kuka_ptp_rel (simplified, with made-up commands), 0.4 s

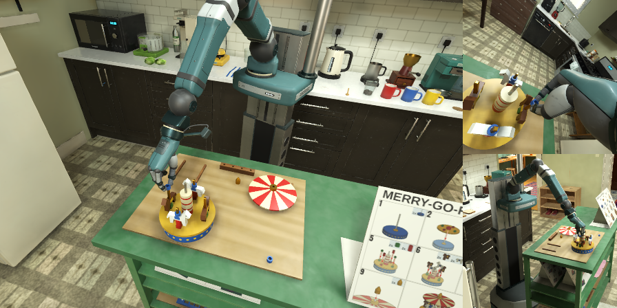R joints -6 48 92 3 5, 704 85 1046, 0 5 -100, 100 3 0, 2, tips 15 36 124, 16 60 126, 7 45 63. Torso joints 817. Base. Camera 1016 508 1543, -67 -44 -60, -58 81 5

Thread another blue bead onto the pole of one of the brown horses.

PTP_REL {A1 0.00, A2 0.35, A3 -0.17, A4 -0.18, A5 0.00}
GRIP(0.0)
